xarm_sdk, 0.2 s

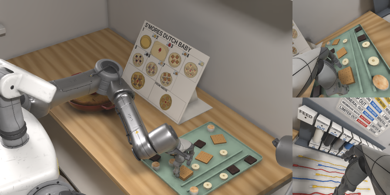R 714 -410 237, 0 0 -100, 97 -26 0, 104, tips 9 -10 133, 25 112 135, 7 113 135, -11 113 131. L 598 45 34, 0 0 -100, -89 -46 0, 36, tips 13 -15 134, 16 -87 135, 7 -47 80, -11 -43 71. Base. Camera -81 -942 1163, 39 72 -57, 87 -48 -1
right.set_servo_cartesian([713.7, -410.2, 236.8, -179.8, -0.1, 75.1])
right.set_gripper_position(850)
right.move_thumb(8.8, -10.0, 133.1)
right.move_index(24.9, 112.2, 134.9)
right.move_middle(6.5, 112.7, 135.3)
right.move_ring(-11.4, 113.1, 131.3)
left.set_servo_cartesian([598.3, 45.2, 34.3, 179.9, 0.1, -62.8])
left.set_gripper_position(295)
left.move_thumb(12.7, -14.8, 133.8)
left.move_index(16.3, -86.7, 135.2)
left.move_middle(6.9, -47.2, 80.3)
left.move_ring(-10.6, -43.5, 71.0)
base.move(0.0, 0.0, 0.0)

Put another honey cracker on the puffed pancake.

right.set_servo_cartesian([713.5, -410.2, 236.9, -179.8, -0.1, 75.1])
left.set_servo_cartesian([598.3, 45.0, 24.5, 180.0, 0.0, -62.8])
left.set_gripper_position(296)
left.move_thumb(12.7, -14.1, 133.8)
left.move_index(16.6, -87.4, 135.2)
left.move_middle(6.9, -47.2, 80.4)
left.move_ring(-10.6, -43.0, 71.2)
